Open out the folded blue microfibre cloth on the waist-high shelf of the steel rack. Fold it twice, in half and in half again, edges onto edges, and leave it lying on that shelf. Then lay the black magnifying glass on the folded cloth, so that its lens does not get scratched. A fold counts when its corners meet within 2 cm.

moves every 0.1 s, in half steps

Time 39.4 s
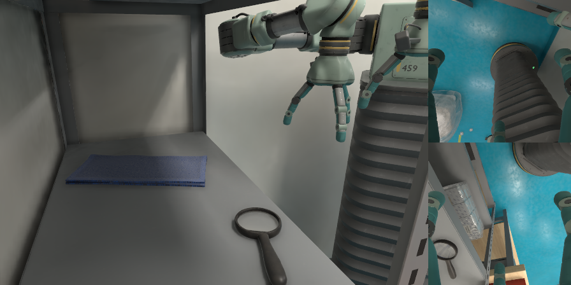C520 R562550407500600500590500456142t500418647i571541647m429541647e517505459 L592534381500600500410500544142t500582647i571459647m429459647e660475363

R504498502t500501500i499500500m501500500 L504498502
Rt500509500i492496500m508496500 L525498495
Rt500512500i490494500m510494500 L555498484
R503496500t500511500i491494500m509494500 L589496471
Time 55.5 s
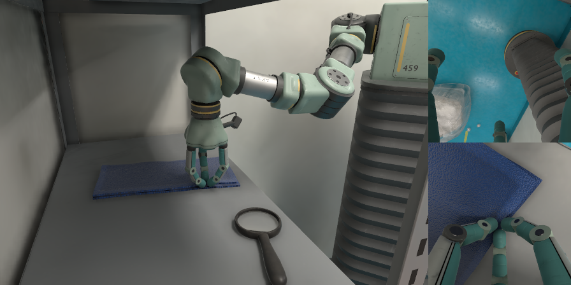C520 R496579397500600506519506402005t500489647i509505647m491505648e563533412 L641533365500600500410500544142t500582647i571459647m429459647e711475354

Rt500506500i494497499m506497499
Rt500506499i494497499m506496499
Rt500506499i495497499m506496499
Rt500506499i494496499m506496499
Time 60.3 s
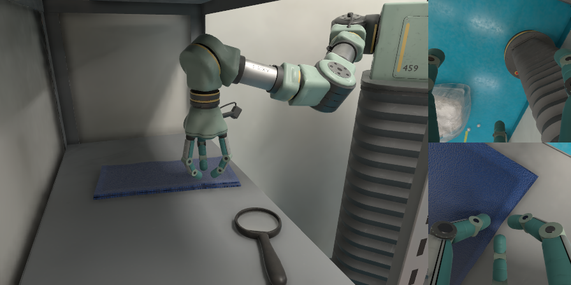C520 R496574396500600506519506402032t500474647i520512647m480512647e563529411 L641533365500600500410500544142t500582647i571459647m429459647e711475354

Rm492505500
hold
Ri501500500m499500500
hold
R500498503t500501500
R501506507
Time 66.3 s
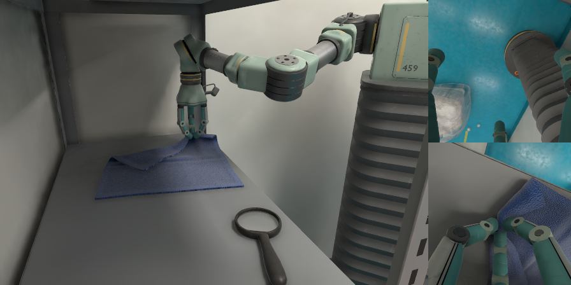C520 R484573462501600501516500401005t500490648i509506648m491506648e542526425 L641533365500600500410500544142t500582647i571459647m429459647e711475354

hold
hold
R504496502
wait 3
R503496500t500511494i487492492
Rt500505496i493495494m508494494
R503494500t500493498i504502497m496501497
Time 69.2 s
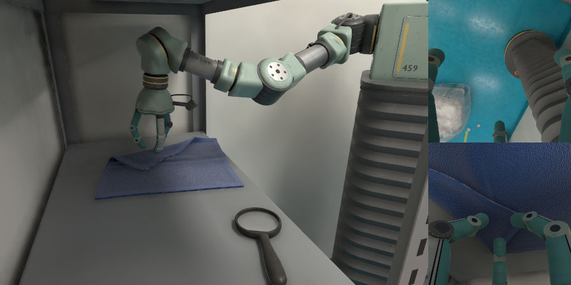C520 R461569425489599505445498417034t500475647i522513646m478513647e534529435 L641533365500600500410500544142t500582647i571459647m429459647e711475354

R470498449497530508500
R482496470497518505500
hold
R502494499
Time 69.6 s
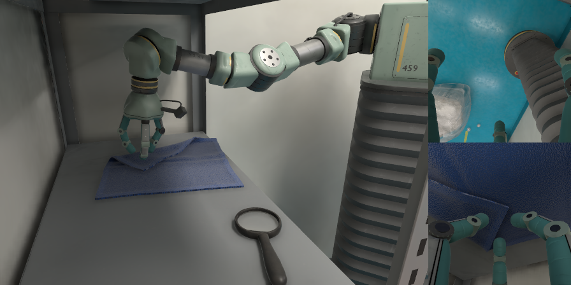C520 R456570418487599506434496425034t500475647i522513646m478513647e530522437 L641533365500600500410500544142t500582647i571459647m429459647e711475354

hold
hold
R504516505500506503500
R502536506498510504500
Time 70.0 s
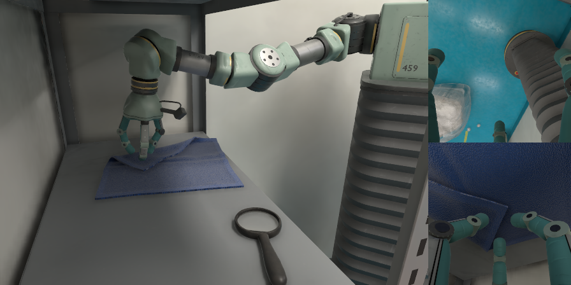C520 R456571418486599506433495426034t500475647i522513646m478513647e530522437 L641533365500600500410500544142t500582647i571459647m429459647e711475354

R502546506498510504500
R501538504
R503522503
hold
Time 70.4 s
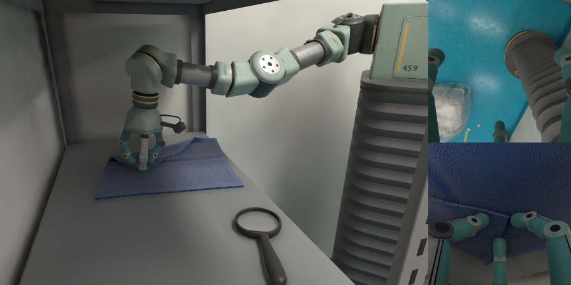C520 R455578418485599506430493429034t500475647i522513646m478513647e531526438 L641533365500600500410500544142t500582647i571459647m429459647e711475354

hold
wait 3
R508496503
hold
R508494503
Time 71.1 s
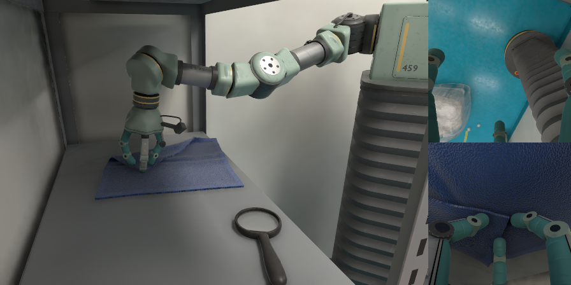C520 R455578418485599505430493429034t500475646i522513646m478513647e531527437 L641533365500600500410500544142t500582647i571459647m429459647e711475354

hold
hold
hold
R505496503t500504500i497498500m504498500
R505498503t500505500i496498500m505497500
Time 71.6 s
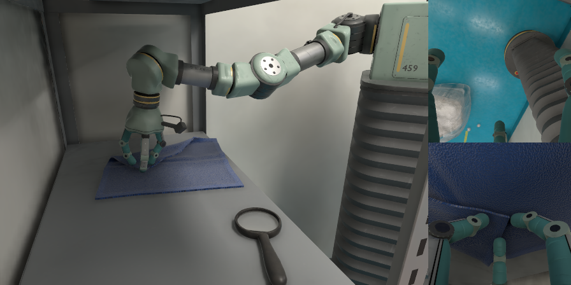C520 R456578418485599505430493429033t500476646i521512646m479513647e532527437 L641533365500600500410500544142t500582647i571459647m429459647e711475354

Rt500505500i496498500
Rt500505500i496498500m505497500
Rt500505500i496497500m505497500
Rt500505500i496497500m505497500
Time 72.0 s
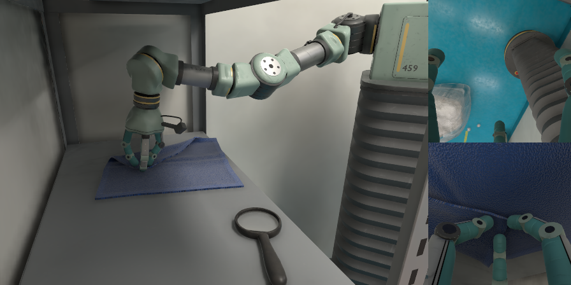C520 R456578418485599505430493429020t500483647i516510647m485509647e532527437 L641533365500600500410500544142t500582647i571459647m429459647e711475354

Rt500505500i496497500m505497500
Rt500505500i496498500m505497500
Rt500505500i496498500m505497500
Rt500505500i496498500m505497500
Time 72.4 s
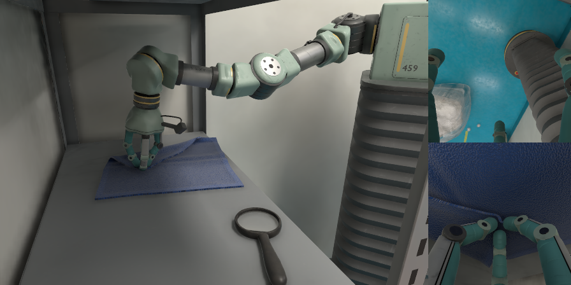C520 R456578418485599505430493429008t500489647i512507647m490506647e532527437 L641533365500600500410500544142t500582647i571459647m429459647e711475354

Rt500505500i495497500m505497500
Rt500505500i495497500m506497499
Rt500506499i495497499m506496499
Rt500507499i494496499m506496499
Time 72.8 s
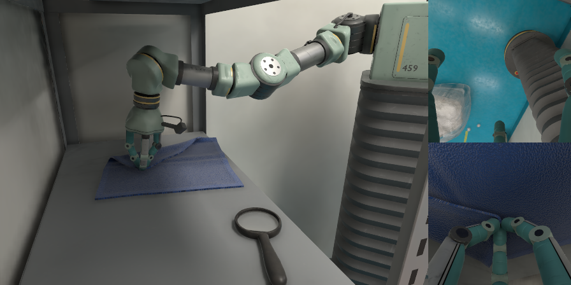C520 R456578418485599505430493429001t500492648i509506648m495503648e532527437 L641533365500600500410500544142t500582647i571459647m429459647e711475354

Rt500508499i493495499
R504492505t500507497i492495496m506496496
R501474510t500512494i487491492m512492493
R496454517t500515492i483489489m516490490
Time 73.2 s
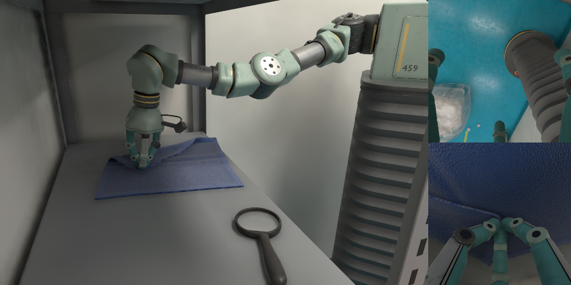C520 R456577419485599505430493429000t500493649i508506649m496504648e531527437 L641533365500600500410500544142t500582647i571459647m429459647e711475354

R493440522
R493440522
R496458517
hold
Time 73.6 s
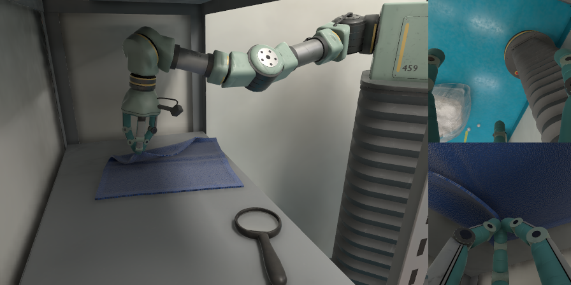C520 R453568422485599505430493429000t500493649i508506649m497504649e529522438 L641533365500600500410500544142t500582647i571459647m429459647e711475354

hold
hold
hold
hold
R499486517498492507500
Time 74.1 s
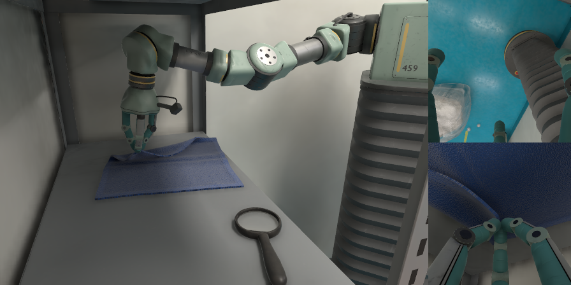C520 R453568422485599505430493429000t500493649i508506649m497504649e529521438 L641533365500600500410500544142t500582647i571459647m429459647e711475354

R489478530495482515500
R481470545490472522500
R478468551490468525500
R474470556491464523500
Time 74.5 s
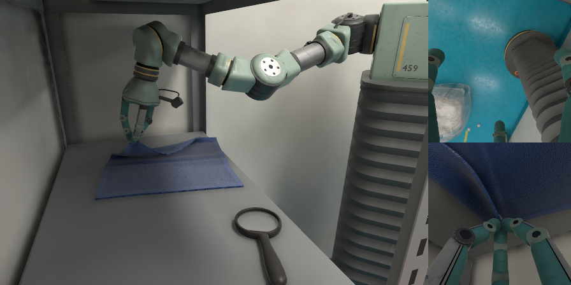C520 R449563429472596496445481419000t500493649i508506649m497504649e532528437 L641533365500600500410500544142t500582647i571459647m429459647e711475354

R469476559497462521500
R465490564503460513500
R463502564508458506500
R463518564514460498500
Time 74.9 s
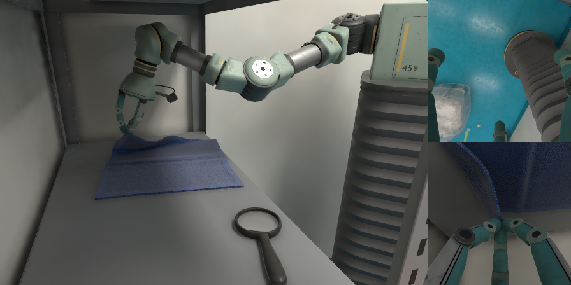C520 R441562440467594490469479407000t500493649i508506649m497504649e529529443 L641533365500600500410500544142t500582647i571459647m429459647e711475354

R461528565517462496500
R464538562516472500500
R466544561511480504500
R470548554506490510500
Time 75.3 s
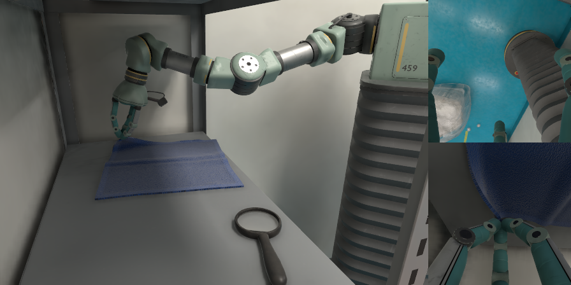C520 R434570451469595493485488402000t500493649i508506649m497504649e522527454 L641533365500600500410500544142t500582647i571459647m429459647e711475354

R476544549502496511500
R488528532501500510500
R496510517
hold
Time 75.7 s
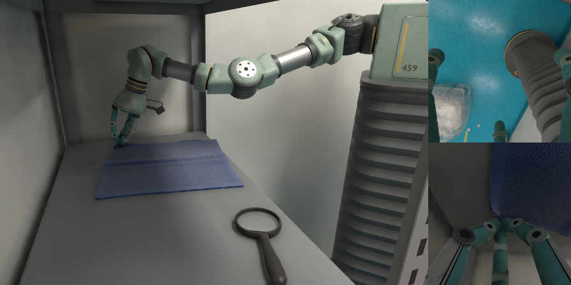C520 R431575456464593493486488402000t500493649i508506649m497504649e522531458 L641533365500600500410500544142t500582647i571459647m429459647e711475354

hold
hold
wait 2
R503496500
hold
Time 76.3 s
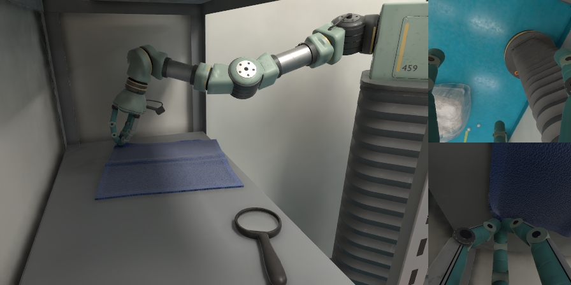C520 R431575456464593494486488402000t500493649i508506649m497504649e522531458 L641533365500600500410500544142t500582647i571459647m429459647e711475354

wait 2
R504494502m515490490
R504492502t500506495i492493493m506495493
R504490502t500490498i507502497m489505498
R504488502t500479498i517508498m481509500
